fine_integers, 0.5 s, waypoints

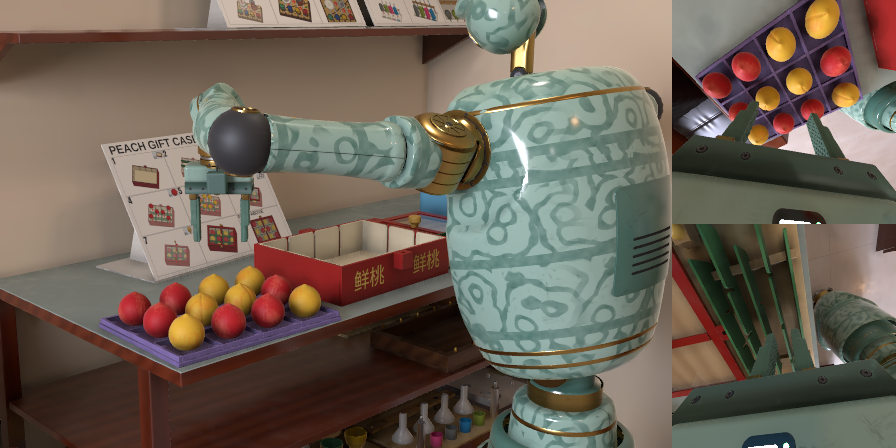R 370 -330 99, 0 0 -100, -100 0 0, 21. L 445 388 159, 1 0 -100, -70 -71 0, 68. Base. Camera -762 1310 523, 69 -69 -22, -70 -71 0
37035,-33040,9874,-22196,22209,-22,2121,44450,38824,15947,-29076,11891,-171,6832,0,0,0

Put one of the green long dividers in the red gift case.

37381,-33199,3651,-22210,22191,-21,2121,44449,38828,15940,-29078,11891,-168,6832,26,5,4
